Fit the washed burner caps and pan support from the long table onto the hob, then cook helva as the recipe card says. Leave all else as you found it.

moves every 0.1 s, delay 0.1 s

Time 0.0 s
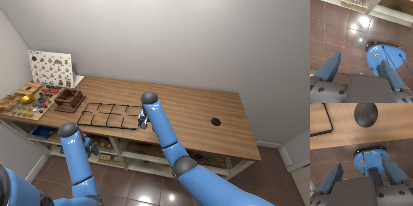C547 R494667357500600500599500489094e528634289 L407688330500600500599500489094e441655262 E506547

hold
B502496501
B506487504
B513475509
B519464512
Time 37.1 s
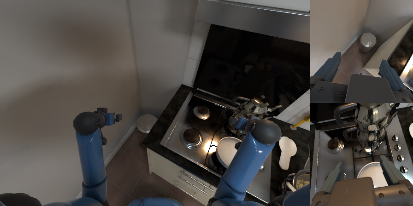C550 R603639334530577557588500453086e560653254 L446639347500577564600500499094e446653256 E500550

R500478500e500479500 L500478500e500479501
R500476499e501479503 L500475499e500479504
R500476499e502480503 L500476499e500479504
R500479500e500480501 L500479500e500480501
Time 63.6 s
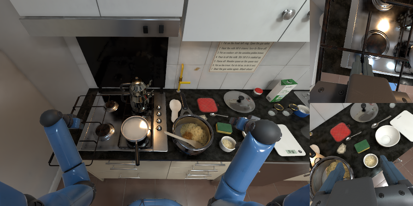C550 R603640334530577557588500453086e560654254 L395671350500593538600500500006e432651266 E500550

L505507516500500501500
L509515532
L511518538499501502500
L510518538
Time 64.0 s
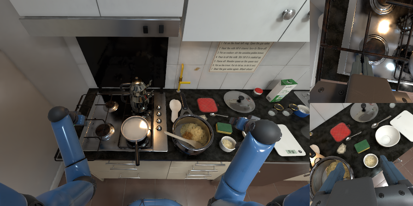C550 R603640334530577557588500453086e560654254 L398677361499593536600501499006e432649272 E500550

L510517539500500502500
L510517538500500502500
L511517535500501501500
L511518531500501501500
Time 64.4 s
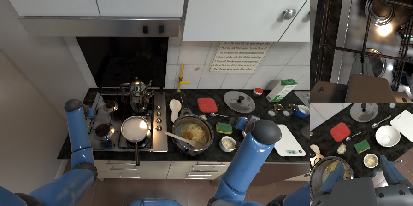C550 R603640334530577557588500453086e560654253 L403686378498594534600502499006e431644283 E500550

L511520526500500501500
L512520519
L512518511
L512516505
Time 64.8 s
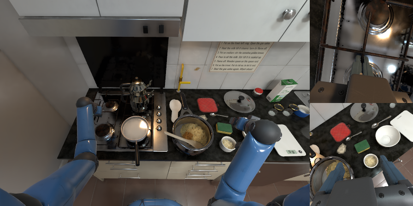C550 R603640334530577557588500453086e560654253 L408697387498594534600503499006e432641290 E500550

L512514502
L512512500
L508511499
L503510499
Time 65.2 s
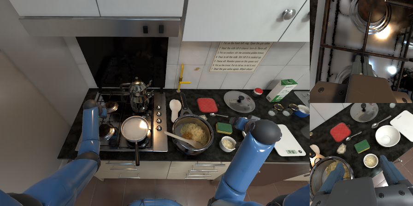C550 R603640334530577557588500453086e560654254 L412703387498594534600503499006e434641290 E500550

L501509499
L501507500
L501504499
hold
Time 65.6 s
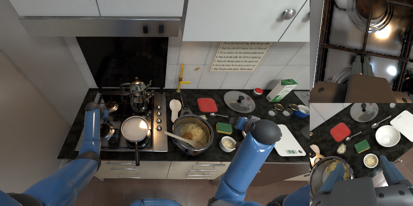C550 R603640334530577557588500453086e560654253 L413706387498594534600503499006e434641290 E500550

hold
hold
L500501500499500500524
hold
hold
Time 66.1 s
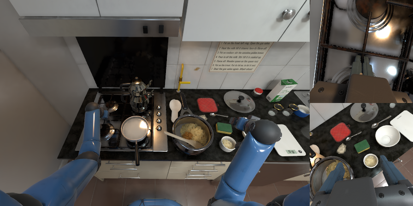C550 R603640334530577557588500453086e560654254 L413706388498594534600502499006e434641291 E500550

L500501499500500501500
hold
hold
hold
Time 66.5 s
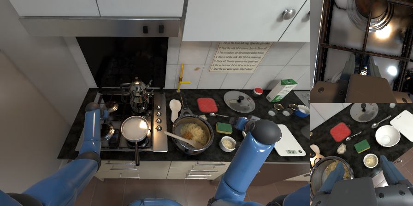C550 R603640334530577557588500453086e560654253 L413707387497594534600503499030e434641290 E500550

hold
hold
R496505499499502500460 L502481494500500500516
R492510499499504501500 L507463488500501500500
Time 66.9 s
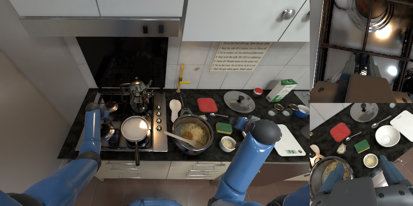C550 R602641334531577556587500452086e559654253 L413704386497594534600503499030e434642289 E500550

R491512498499504501500 L519463488500502500500
R492511497499504501500 L532471491501503500500
R492512498499504502500 L541478495501504499500
R492512499499504502500 L546482497500505499500
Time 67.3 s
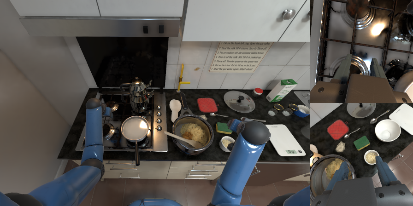C550 R598647334533579552584501445046e557655249 L428689383500594535600503493046e439645284 E500550

R491512500498504501500 L548482499501505500500
R491512500498504501500 L548482499501505500500
R491511499499504501500 L547483498501505499500
R491511498499504501500 L547483497501506499500
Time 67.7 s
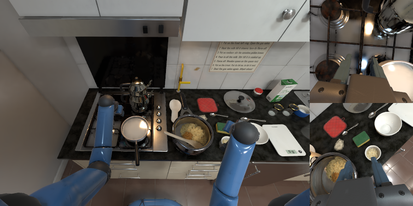C550 R594651333535580549580501441046e555655246 L447682381502593536599503487046e446646282 E500550

R491512497498504501500 L548484497501506499500
R491512498498504501500 L548485497501507499500
R491512499499504502500 L549487498500508499500
R491512499499505502500 L549490498500509499500
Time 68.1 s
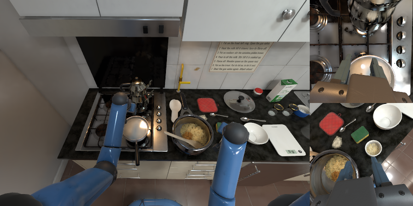C550 R590657333536582545577501436046e554655243 L468676380507593537597502477046e452646283 E500550

R491512499499505501500 L549492497500510500500
R491511499499504501500 L549494497500511500500
R491511498499504501500 L550496496500512499500
R491512498498504501500 L551498496500513499500
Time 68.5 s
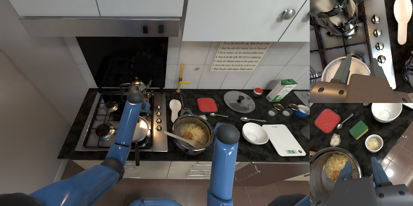C550 R587662332538583540572501430046e554655241 L490673379513593535592502461046e459644285 E500550

R491512499498504501500 L551499496500514499500
R491512499499504502500 L551501496500514499500
R491511498499504502500 L551501496499514499500
R491511498499504501500 L551501496499515500500
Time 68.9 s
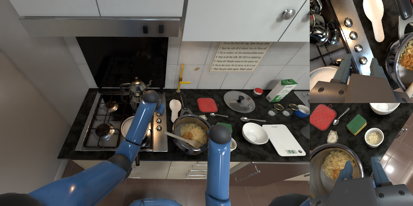C550 R583667331539585536567501426046e554655240 L513674377521593531582501442046e467640289 E500550

R491512499498504501500 L551501496500515500500
R491512499498504501500 L551502495500515499500
R491511499499504501500 L551501495500515499500
R491510498499504501500 L547500496500514499500
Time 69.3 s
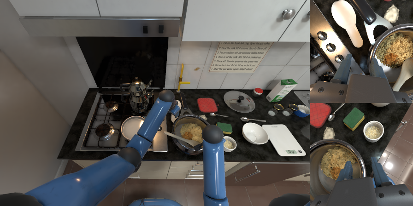C550 R579673331540586532562500422046e554655239 L535675375527593525566501425046e477633293 E500550

R495506499499502501500 L528500497500508499500
R498502500 L508500499
L500499500500500500500
hold
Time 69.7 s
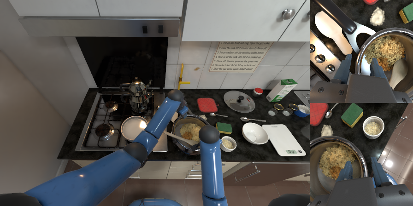C550 R577674331540587530561500420046e554655239 L543675374530593523561500421046e481630295 E500550

hold
hold
hold
hold
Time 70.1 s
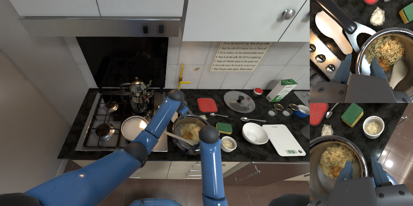C550 R577674331540587530561500421046e554655240 L543675374529593523561500421046e481630295 E500550

R501499499 L500501500
hold
hold
L500499500
hold
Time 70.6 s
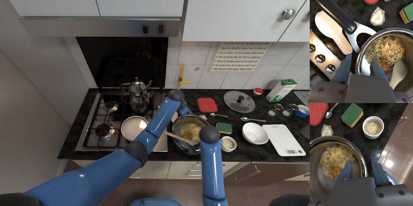C550 R577674330540587530561500421046e554655239 L543675374530593523561500421046e481630295 E500550

R500508500 L500507500
R499521500 L500520500
R499528500 L499528499
R499528500 L499527499
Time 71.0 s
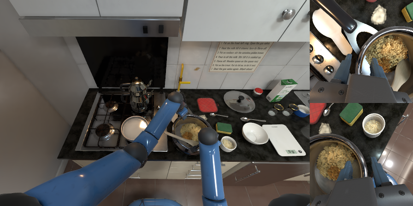C550 R577682331540587530561500420046e554655237 L543682374529593523561500421046e481631295 E500550

R499523500 L499522500
R499519500 L500518500
R500513499 L500512500
L500505499
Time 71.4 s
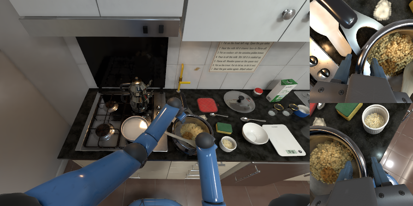C550 R577690331540587530561500421046e554655234 L542691374529593523561500421046e481631295 E500550

hold
hold
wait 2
R500500500500500500460 L500500500499501500460
R500500500500500500460 L500500500499501500460
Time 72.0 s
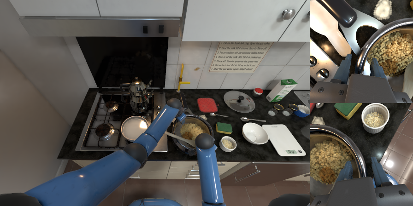C550 R577691331540587530561500421046e554655234 L543691374530593523561500420046e481631295 E500550

R500500500500500500460 L500499500500500499460
R500500500500500500460 L500500500500499500460
R500499500500500500472 L500500500500500500472
hold
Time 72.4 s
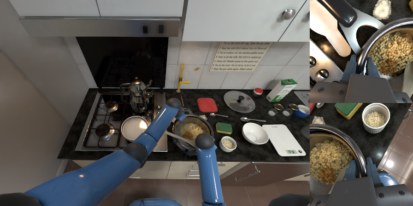C550 R577691331539587532562501422025e554655234 L543691374531593521559499420025e481630296 E500550

hold
hold
hold
hold
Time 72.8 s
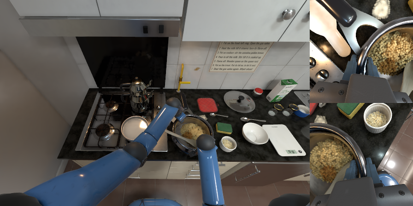C550 R577691331538587533563502422024e554654233 L543691374531593521559498419024e481630296 E500550

R501491499 L499491500
R500483499498503499500 L497483499501496501500
R498481500499499498500 L490478494502492501500
R495483498499495497500 L481480487503488501500
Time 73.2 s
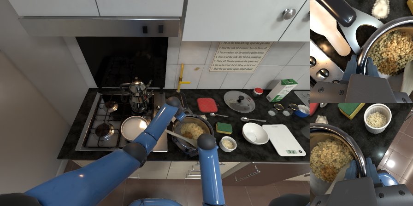C550 R576687330536587533564502424024e553654232 L541687373530593520560498420024e478632293 E500550

R493484496499492497500 L475483480503485500500
R491485497499491498500 L472483479502484500500
R490486498499490498500 L472484479502484501500
R491487500499490497500 L473484480502484501500
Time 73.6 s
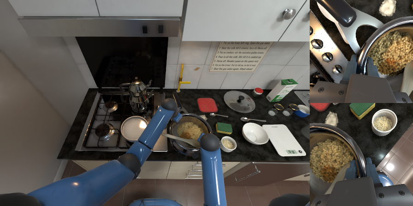C550 R573681330529587539577502437024e554654231 L531682366526593526574498432024e472642283 E500550

R489487502499490497500 L473484480502484501500
R486486503500490498500 L471484481502484501500
R483485504500491498500 L469480482502484501500
R479485506500491497500 L466479482502484501500
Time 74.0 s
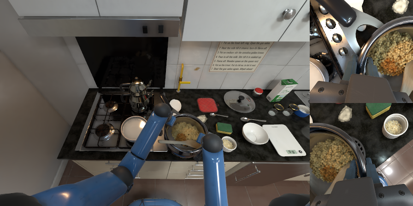C550 R567676331520587545589503454024e553654230 L518677357520593531586498449024e465647274 E500550

R476484508500491497500 L464480484502484501500
R473484511499491497500 L462481487501484501500
R469483514499491497500 L460480490501484501500
R465484516500491497500 L457480492501485501500
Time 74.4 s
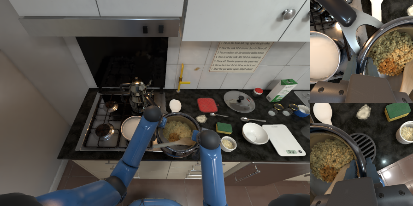C550 R554669337510587548597502475024e554655238 L501669351513593534595498470024e459650268 E500550

R462484517500492497500 L455481494502485502500
R459484517501493497500 L454481495502486502500
R458486515501494498500 L454483496502487502500
R458488514501496498500 L455485498501489502500
